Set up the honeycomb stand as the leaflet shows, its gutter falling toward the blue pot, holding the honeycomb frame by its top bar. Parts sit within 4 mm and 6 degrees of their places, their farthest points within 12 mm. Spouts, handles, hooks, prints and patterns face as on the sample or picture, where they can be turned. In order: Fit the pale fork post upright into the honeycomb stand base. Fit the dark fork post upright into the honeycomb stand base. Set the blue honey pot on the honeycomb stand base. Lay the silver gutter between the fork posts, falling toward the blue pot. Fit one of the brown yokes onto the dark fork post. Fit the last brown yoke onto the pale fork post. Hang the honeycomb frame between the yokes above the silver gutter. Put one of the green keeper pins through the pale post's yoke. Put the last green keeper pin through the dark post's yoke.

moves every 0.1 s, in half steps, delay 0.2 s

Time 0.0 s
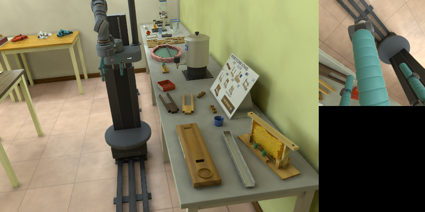C529 R419648622500600499401500488128e409555677

hold
B501500501
B504500505
B507500510
B511500516
B516500521
B520499526
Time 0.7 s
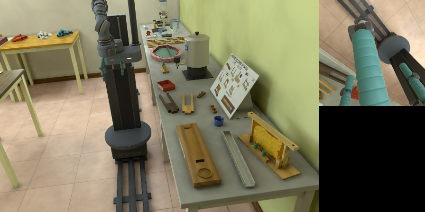C529 R422648621501600499401500487128e410555676

B524498530
B528498535
B532497540
B536496545
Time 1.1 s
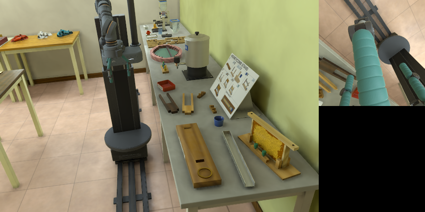C529 R435648613500600499402500478128e420555665

B540494548
B545491552
B549489556
B551486559
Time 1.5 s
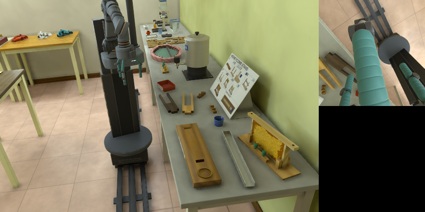C529 R452648604500600500406500467128e430555655

B555482563
B557479565
B560475567
B561470569
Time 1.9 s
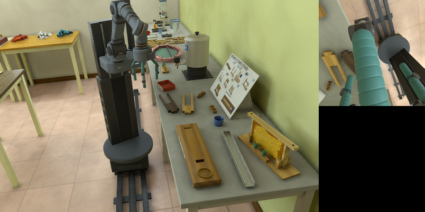C529 R478648590500600500413500451128e447555637

B561466570
B562462572
B561458573
B559454573
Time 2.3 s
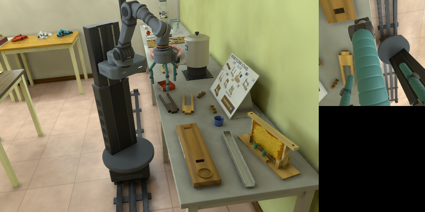C529 R508648576500600500427500432128e470555612

B556450573
B553447574
B550445573
B546444572
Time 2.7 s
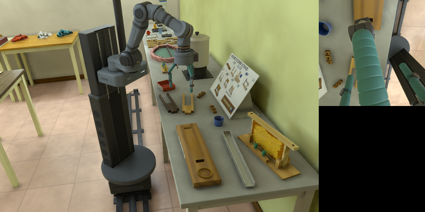C529 R530648568500600500441500419128e482555597

B541444570
B537443569
B532443567
B527446564
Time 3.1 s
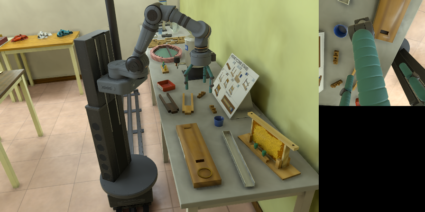C529 R549648562500600500460500408128e496555581

B524448562
B519450558
B515453555
B513457552
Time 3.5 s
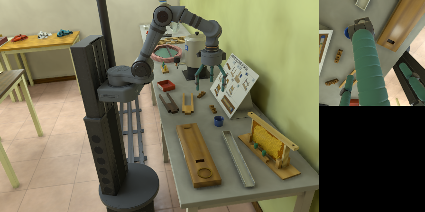C529 R561648562500600500479500402128e506555569

B510460548
B507464544
B506468539
B504473535
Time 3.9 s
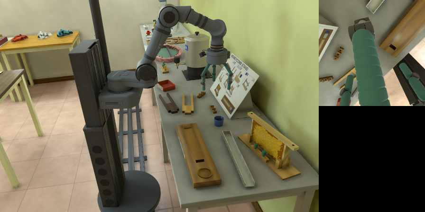C529 R567648564500600500494500400128e511555563

B502477529
B501481525
B501485520
B501489515
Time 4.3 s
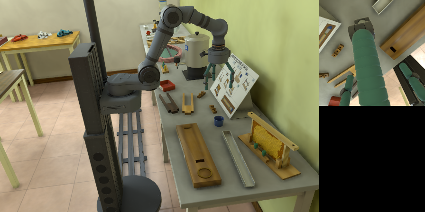C529 R569648567500600500506500400128e513555559

B500493509
B500497504
hold
hold
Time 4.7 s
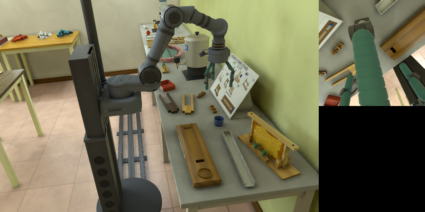C529 R569648568500600500510500400128e514555558

hold
hold
R498502504500496500490
R498506510500492500500
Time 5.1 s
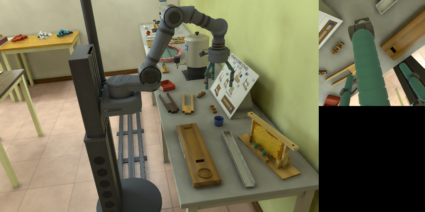C529 R569648568501600500510500400128e514555558

R496514522500484500500
R495522535500474500500
R492530551500468500500
R489538561500466500500
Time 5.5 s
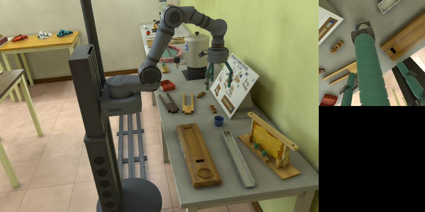C529 R569649570501600500516500401118e514555559

R488544569500464500500
R487548576500464500500
R485550579500464500500
R484550578501462498500
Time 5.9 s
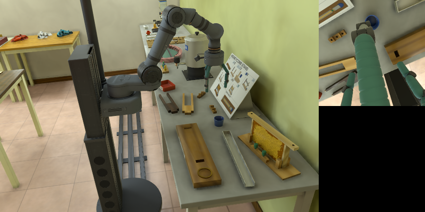C529 R566658585500600500544500410118e517557569

R481550579503464499500
R481550579503464499500
R478552580500464500500
R475552579500464500500
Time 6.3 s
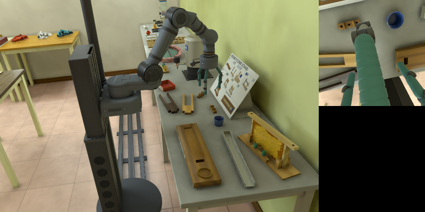C529 R563668600500600500564500423118e520560577

R470552579503464499500
R468552578503464499500
R466552574500464500500
R462552573500464500500
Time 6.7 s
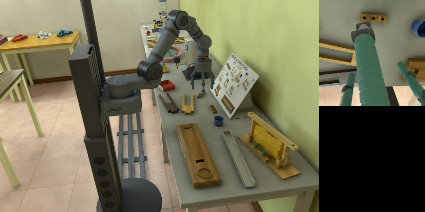C529 R556681619500600500584500446118e522568594

R457554568503464499500
R455554563503464499500
R461548550500468500500
R469540539500472500500
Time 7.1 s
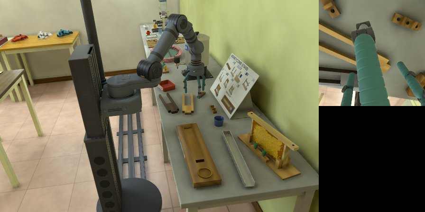C529 R549691633500600500595500468118e521573605

R480526524502480501500
R489514510502488501500
R497506503
hold
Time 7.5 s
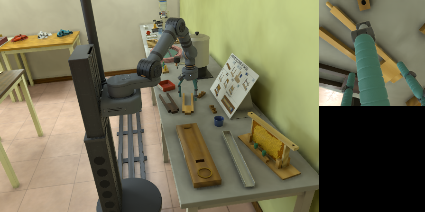C529 R542700642500600500599500488118e520579614

R500500500
hold
R500500500
R500506500
R500514500501500498500
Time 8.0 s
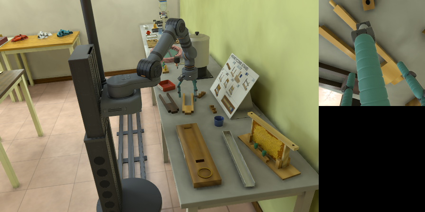C529 R541701642500600500600500490118e520580614

R500526500
R500534500
R502534501
R500528500
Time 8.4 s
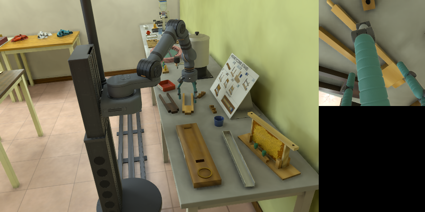C529 R541705642501600501600499490118e520581615

R500518500
R499510502500500500474
R501506503
R500504500
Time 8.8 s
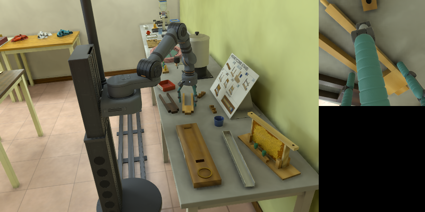C529 R541710642501600501600499490118e522586617

hold
hold
hold
hold
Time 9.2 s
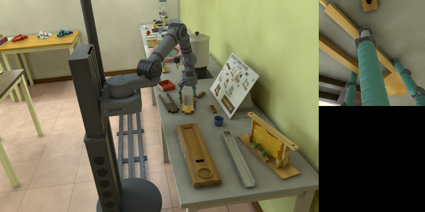C529 R541711642501600501600499490101e522587618

hold
R500492500
R500484500
R503468499502502496500
R505454494501506494500
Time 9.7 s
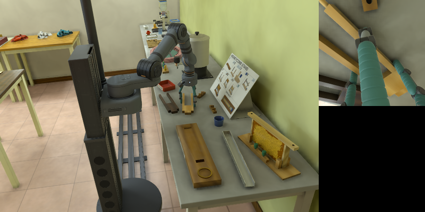C529 R541710642501600501600499490100e522585617

R511444485499512488500
R521444474497520483500
R531448461497524477500
R536456451498526475500
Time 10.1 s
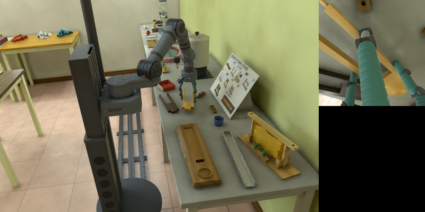C529 R542702641506600502599494486100e519579614

R538460442499526473500
R537462438499528473500
R536464435499528473500
R535466434499528473500
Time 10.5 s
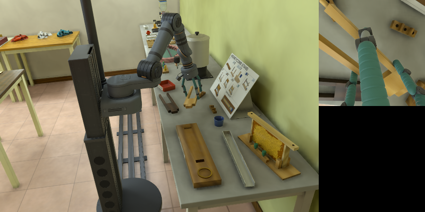C529 R550692631524597499592477468100e514570606

R531468433499528473500
R526470435499528473500
R521472435499528473500
R519472436499526473500
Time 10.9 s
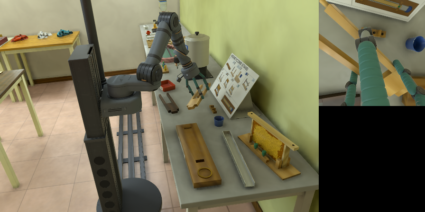C529 R557684617542591492577460450100e509568596

R516472437499526473500
R512474435499528473500
R508476435499528473500
R505476436499526473500
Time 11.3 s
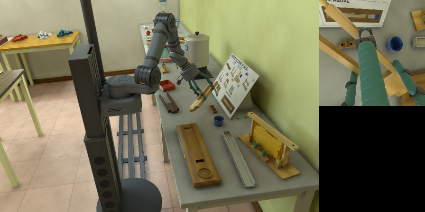C529 R562678603557581482556447437100e505568589

R503476435499526473500
R502478435499528473500
R499478436498528475500
R495478434498528475500
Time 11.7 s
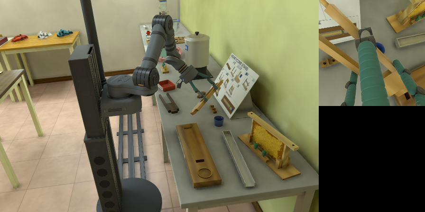C529 R563673587568566469527438427100e502570588

R493478435499528473500
R491480434499528473500
R491482434499526473500
R490482431499526473500
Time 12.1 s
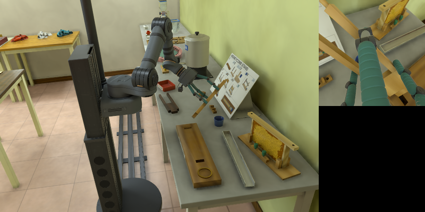C529 R562668573571553454499435424100e501574589

R485482432499526473500
R483484433498528475500
R483484433500528476500
R482486430501528474500
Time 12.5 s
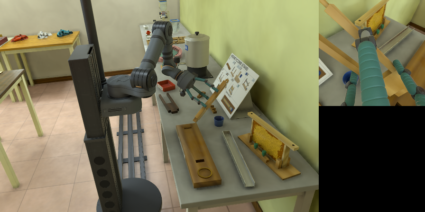C529 R560665560571540442474438426100e502578590

R477486430499526473500
R475488429499526473500
R475490429499528473500e515530483
R473490424499528473500e518528475
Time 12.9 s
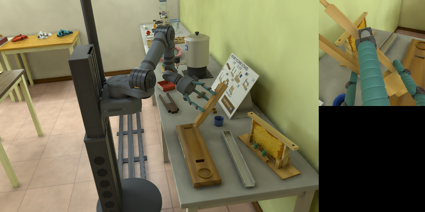C529 R556662545564527428448446434100e505584590

R470492422501526474500e523528480
R469494424500526476500e524522476
R467496423500528476500
R466496421499528473500
